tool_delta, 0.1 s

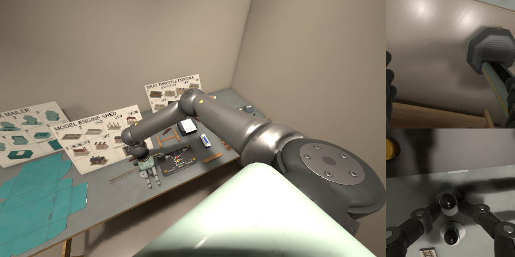R -242 719 314, 0 100 2, 40 2 -92, 19, tips 0 -20 145, 23 103 129, 0 17 147, -23 98 133. L -546 358 -134, 0 100 0, 82 0 57, 126, tips 0 76 145, 23 -74 147, 0 -74 147, -23 -74 147. Base. Head -34 49. Camera 742, 0 75 66, 100 0 0

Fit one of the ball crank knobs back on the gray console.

R500500500500500500483t500501500i500499501m500498499r500505496 L500500500 B500500500
